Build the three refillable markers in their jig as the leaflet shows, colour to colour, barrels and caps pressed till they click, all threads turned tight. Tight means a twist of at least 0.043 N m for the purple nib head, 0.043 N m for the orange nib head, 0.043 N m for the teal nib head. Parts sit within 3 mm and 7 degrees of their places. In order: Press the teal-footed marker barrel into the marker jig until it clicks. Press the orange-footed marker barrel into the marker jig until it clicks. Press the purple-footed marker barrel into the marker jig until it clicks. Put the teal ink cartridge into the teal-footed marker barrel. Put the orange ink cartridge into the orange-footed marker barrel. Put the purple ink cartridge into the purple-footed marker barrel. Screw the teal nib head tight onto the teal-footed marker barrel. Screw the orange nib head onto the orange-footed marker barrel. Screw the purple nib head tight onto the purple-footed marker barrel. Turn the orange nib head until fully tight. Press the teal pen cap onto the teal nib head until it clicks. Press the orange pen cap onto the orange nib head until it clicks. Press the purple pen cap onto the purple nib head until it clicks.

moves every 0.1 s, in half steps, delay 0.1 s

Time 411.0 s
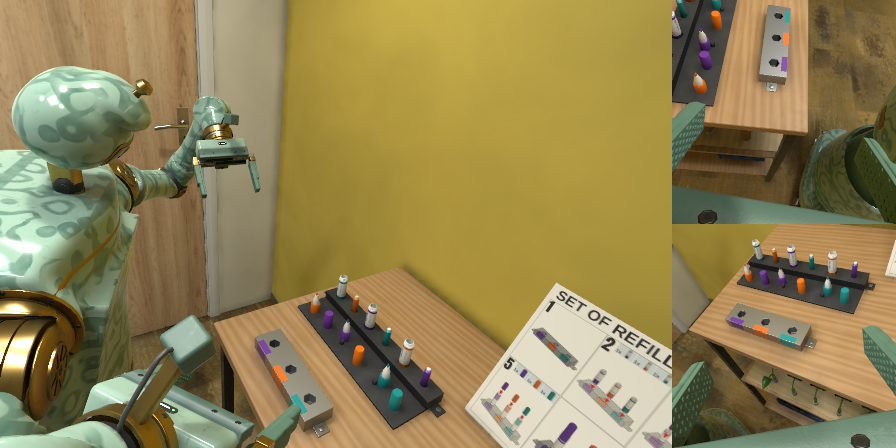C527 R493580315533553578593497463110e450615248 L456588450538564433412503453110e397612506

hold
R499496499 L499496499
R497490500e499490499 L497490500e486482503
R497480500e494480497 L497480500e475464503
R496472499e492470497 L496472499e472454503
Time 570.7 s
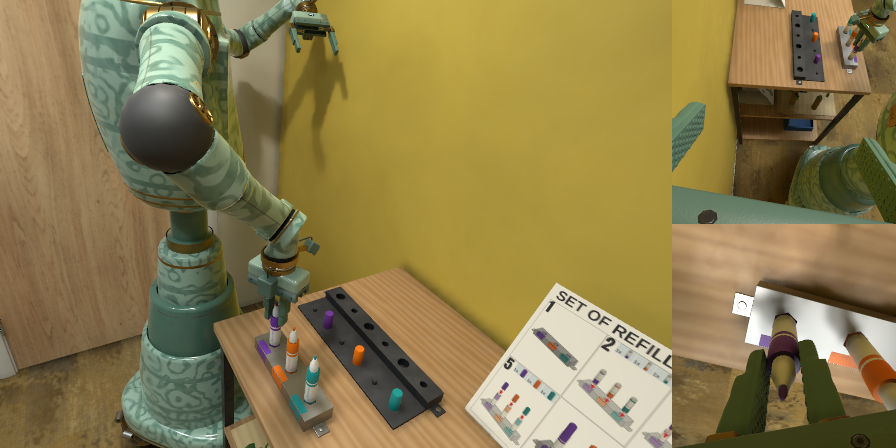C527 R490632396499600498589500454023e463527352 L493516562534564431409503458110e419523620

R500500500500508500500
R500500500500544500500
R500500500500582500500
R500500500500600500500
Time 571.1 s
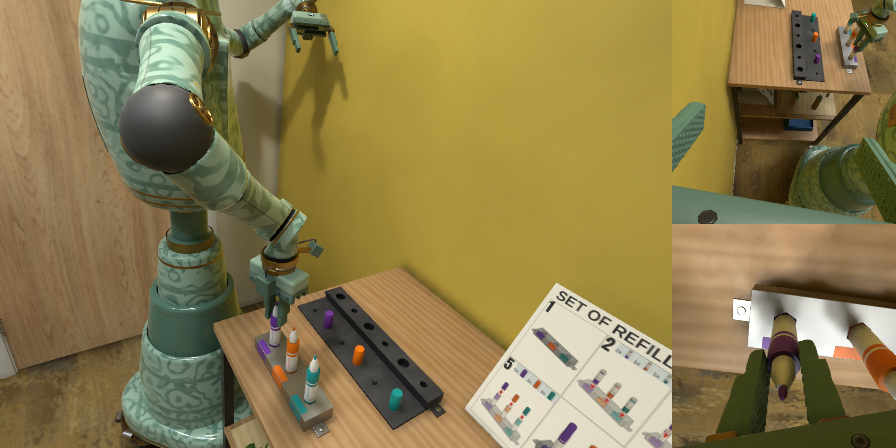C527 R490632396499600498571499430023e463527352 L493516562534564431409503458110e419523620

R500500500499604501500
R500500500499606501500
R500500500500606500500
R500500500500606500500
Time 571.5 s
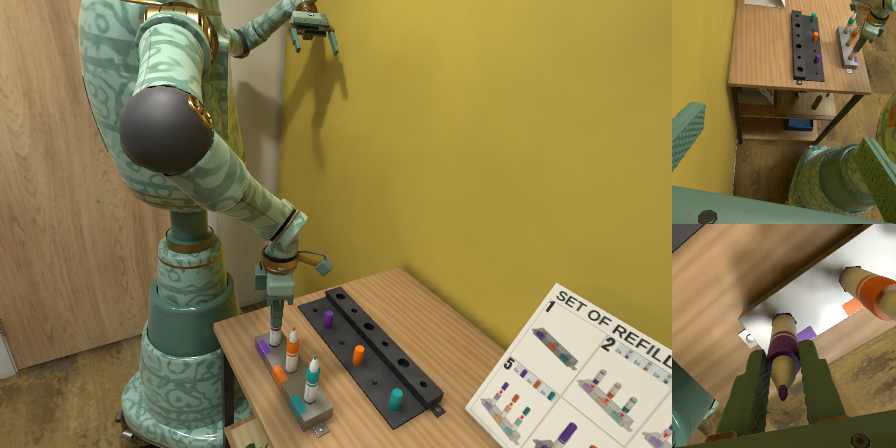C527 R490632396499600498503498400023e463527352 L493516562534564431409503458110e419523620

R500500500500606500500
R499500499499606501500
R499500499499606501500
R499500499499606501500
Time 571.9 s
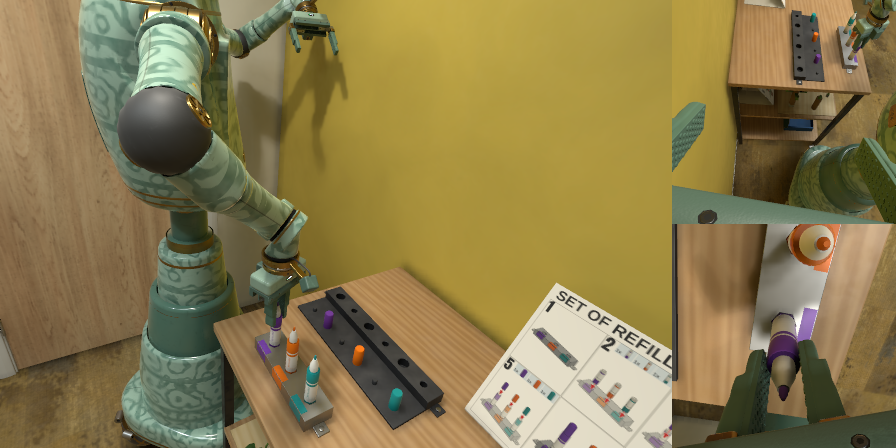C527 R490632396498600498433498426023e463528352 L493516562534564431409503458110e419523620

R500500500500604500500
R499500499500604500500
R499500499499606501500
R499500499499606501500
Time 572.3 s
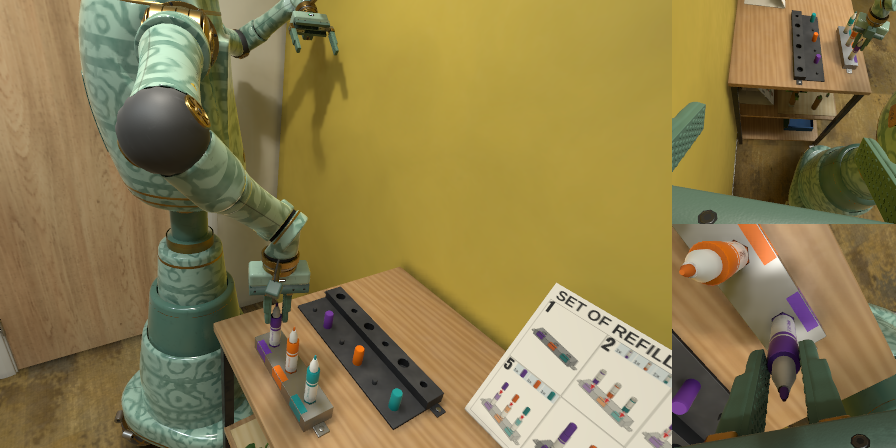C527 R490632396499600499400499493023e462528352 L493516562534564431409503458110e419523620

R500500500499606501500
R499500501500606500500
R499500501500598500500
R499500501501564501500
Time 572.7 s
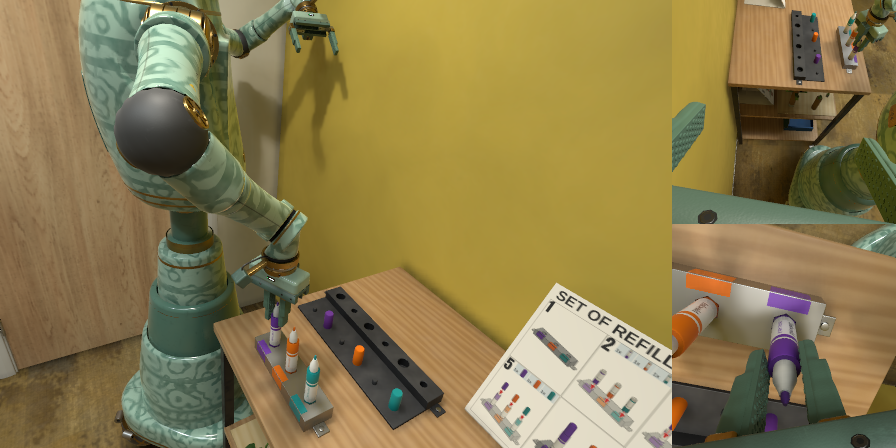C527 R490632396499600499422500563023e462528352 L493516562534564431409503458110e419523620

hold
hold
R499500499499500501500
hold
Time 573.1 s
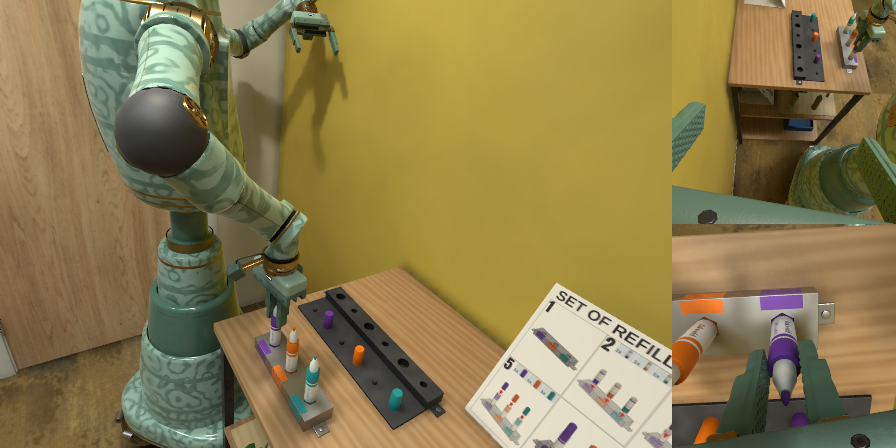C527 R490632396499600499430500571023e462528352 L493516562534564431409503458110e419523620

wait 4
R499502499
hold
hold
R499502499500500500514
hold
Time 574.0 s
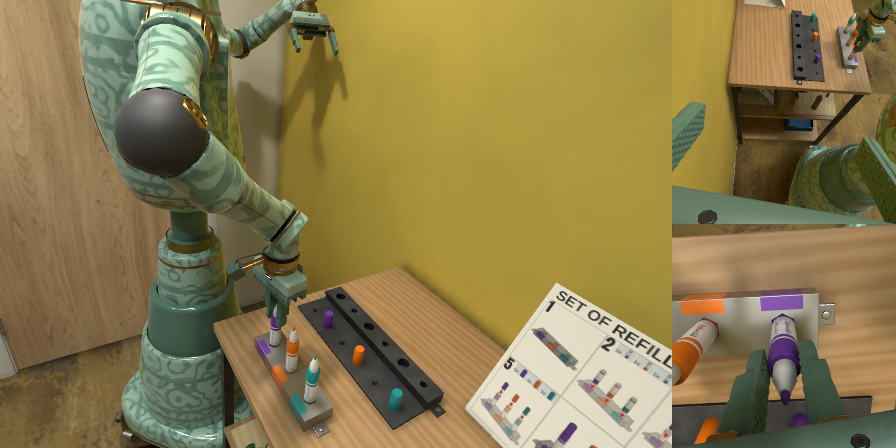C527 R490633396499600499430500571037e462528352 L493516562534564431409503458110e419523620

hold
hold
R499488501500494500500
R500472500500484500500
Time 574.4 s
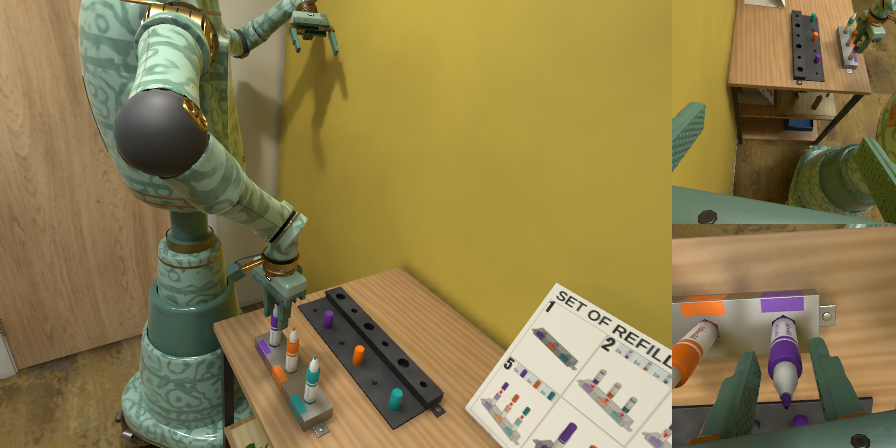C527 R490633396499600499429500571037e462528352 L493516562534564431409503458110e419523620

R501454496500472500500
R503442494500464500500
R504438493500462500500
R507438490500462497500
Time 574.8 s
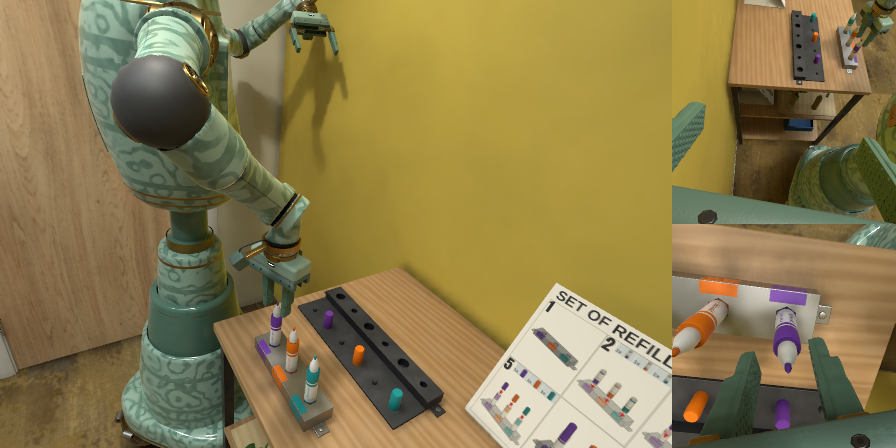C527 R490621394499600498414500551037e463516351 L493516562534564431409503458110e419523620

R511438483500460497500
R514440477500460500500e497432503
R520450469500460500500e492440503
R527462462500462500500
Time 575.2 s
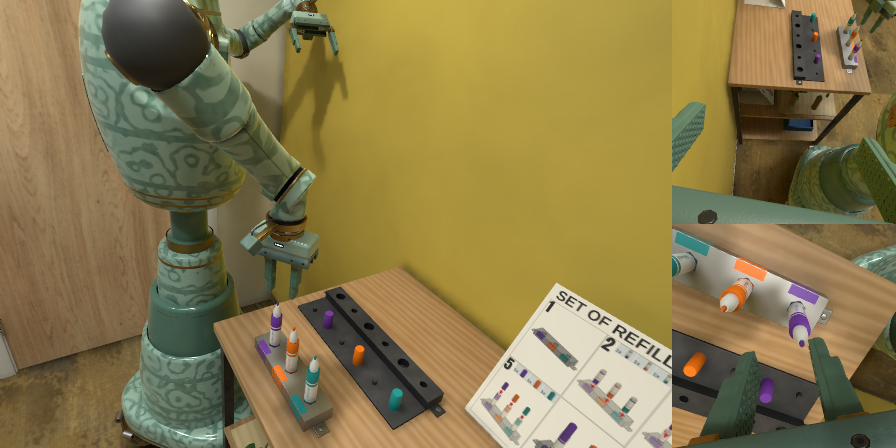C527 R493609390500600498403500525037e462502351 L493516562534564431409503458110e419523620

R528484458499462499500
R527514459499460499500
R521540465499460499500
R516554476501462499500
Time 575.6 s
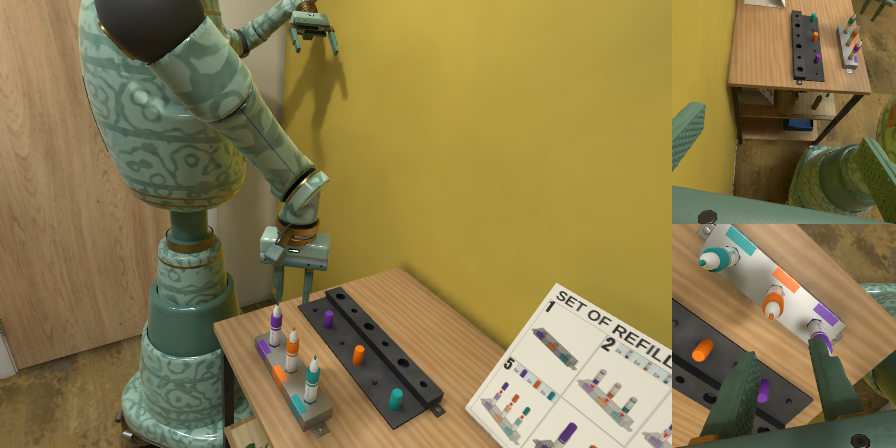C527 R498609382500600498400500500037e462499351 L493516562534564431409503458110e419523620

R510558487501466499500
R503556494499470499500
R501556499499480499500
R500558500
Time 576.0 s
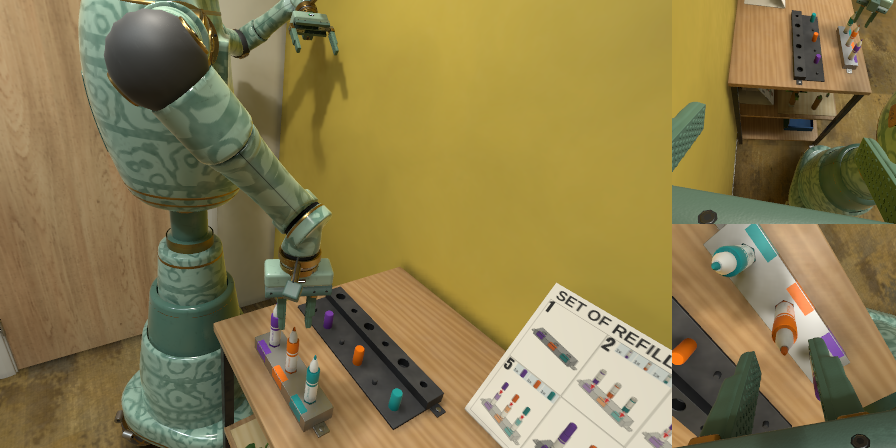C527 R500623380501600499403500475037e463513351 L493516562534564431409503458110e419523620

R500554500
R499542499499500499500
R499526499
hold
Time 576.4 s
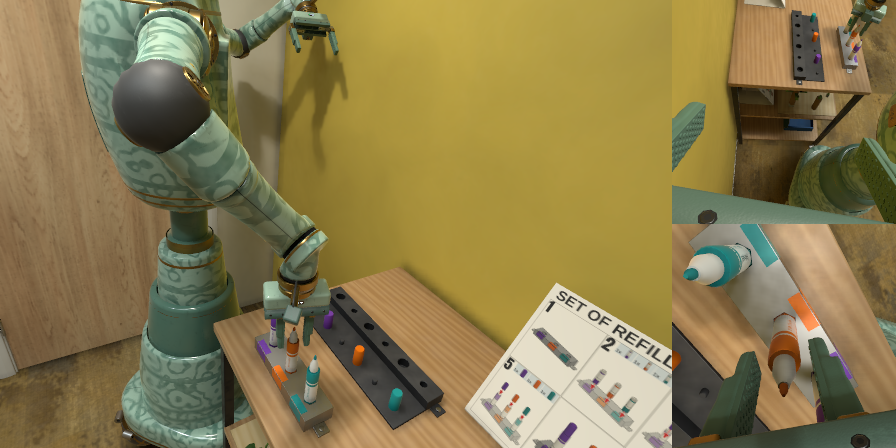C527 R500632380501600498403501474037e463522351 L493516562534564431409503458110e419523620

R500502500
hold
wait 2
R501498501500500500497
R501498501500500500496
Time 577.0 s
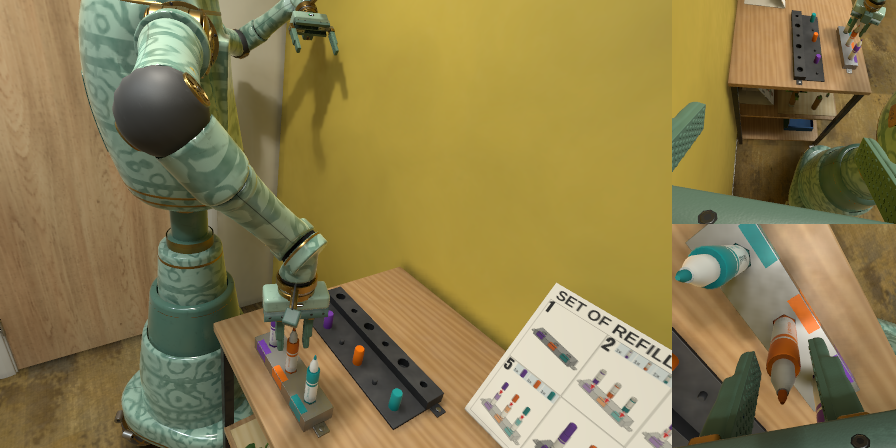C527 R500632380501600498403501475034e463522351 L493516562534564431409503458110e419523620

R500500503500500500497
R499500501
R500500500500500500497
hold
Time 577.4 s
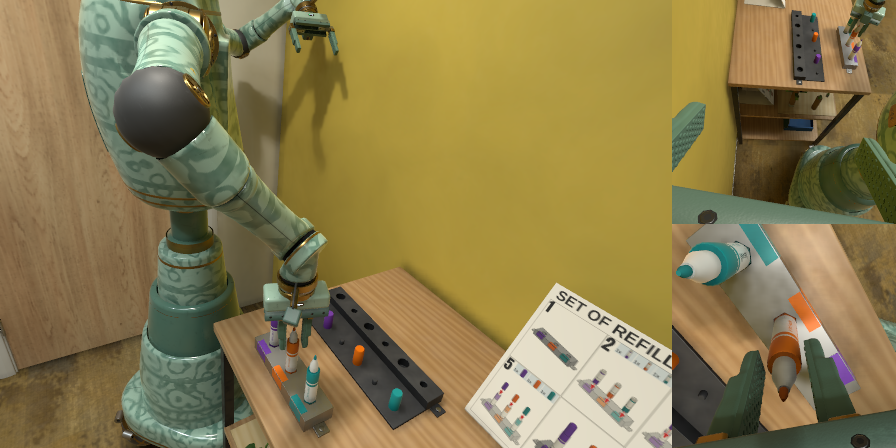C527 R500632380501600498403501475028e463522351 L493516562534564431409503458110e419523620

R500498500500500500497
hold
R499500499500500500497
R499500499
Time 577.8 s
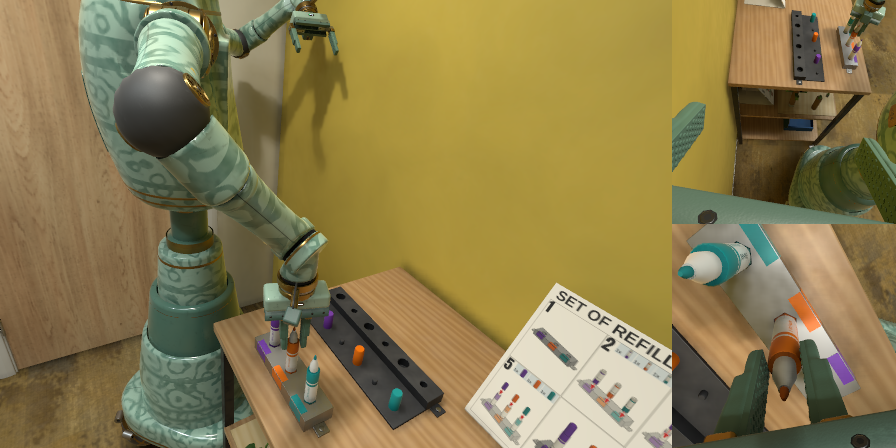C527 R500632380501600498403501475023e463522351 L493516562534564431409503458110e419523620

R499500499500508500500
R500500500501544501500
R500500500503584500500
R500500500503606500500
